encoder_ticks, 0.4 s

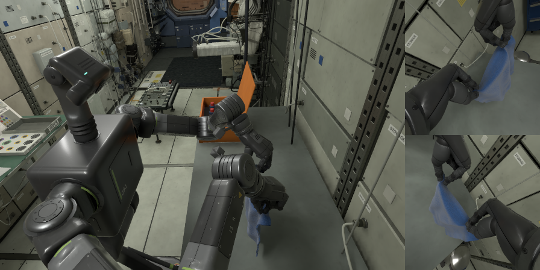R joints 90 40 -73 111 71 -77 40, 472 -78 271, 0 1 -100, 85 52 0, 0, tips 14 37 125, 23 42 123, 8 49 127, -10 43 56, -22 42 51. L joints 65 24 -40 111 53 -102 30, 473 72 268, -1 0 -100, -87 50 1, 1, tips 15 -34 125, 23 -49 125, 5 -50 126, -10 -43 56, -22 -42 51. Torso joints 319. Base. Camera 376 -514 797, -10 83 -55, 99 7 -7
3075,2499,1218,3315,2860,1175,2508,0,14,37,125,23,42,123,8,49,127,-10,43,56,-22,42,51,2792,2320,1589,3311,2650,885,2388,1,15,-34,125,23,-49,125,5,-50,126,-10,-43,56,-22,-42,51,319,0,0,2048

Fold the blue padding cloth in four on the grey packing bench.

3077,2503,1220,3329,2860,1171,2517,0,18,62,114,20,37,121,5,36,119,-11,42,56,-22,42,51,2792,2322,1591,3324,2651,878,2395,0,18,-61,115,20,-38,121,5,-36,119,-10,-43,56,-21,-41,51,319,-46,8,2047
